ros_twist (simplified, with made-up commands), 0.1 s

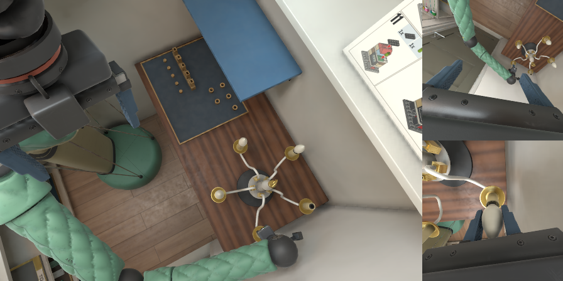R 811 -574 267, 0 1 -100, 45 -90 -1, 34. L 464 -317 933, -6 -28 -96, 83 51 -20, 110. Base. Camera 601 -400 1215, 5 24 -97, 99 -11 2

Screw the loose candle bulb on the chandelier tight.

right_twist: {linear: {x: 0.000, y: 0.000, z: 0.000}, angular: {x: 0.00, y: 0.00, z: 0.00}}
right_gripper: {position: 0.049}
left_twist: {linear: {x: 0.000, y: 0.000, z: 0.000}, angular: {x: 0.00, y: 0.00, z: 0.00}}
left_gripper: {position: 0.110}
cmd_vel: {linear: {x: 0.000, y: 0.000}, angular: {z: 0.00}}
